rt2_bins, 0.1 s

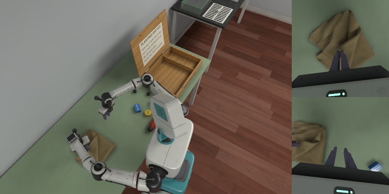R 576 -138 143, 14 3 -99, -17 -98 -6, 30. L 605 125 60, -8 -18 -98, -62 -76 19, 6. Base. Camera -30 551 1621, 22 -54 -81, -92 -38 0

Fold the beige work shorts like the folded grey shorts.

0 128 128 128 128 128 128 196 128 128 128 128 128 128 245 128 128 128
